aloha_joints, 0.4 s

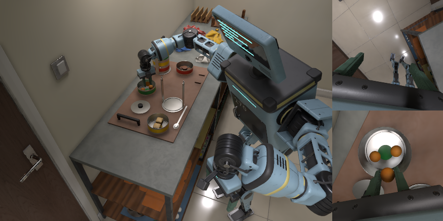R joints -42 96 51 83 -86 77 -95, 408 -622 93, -1 0 -100, -100 -5 1, 31. L joints 128 52 -77 89 100 -115 40, 499 340 358, 0 0 -100, 0 -100 0, 110. Torso joints 446. Base. Camera 779 627 1077, -27 -67 -69, -91 40 -4
[2.231, 0.908, -1.349, 1.550, 1.751, -2.008, 0.703, 1.00, -0.740, 1.673, 0.885, 1.452, -1.496, 1.343, -1.659, 0.28, 0.446, 0.000, 0.000, 0.000]

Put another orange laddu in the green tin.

[2.230, 0.907, -1.349, 1.549, 1.751, -2.008, 0.703, 1.00, -0.761, 1.680, 0.868, 1.447, -1.489, 1.303, -1.663, 0.27, 0.446, 0.000, 0.000, 0.000]
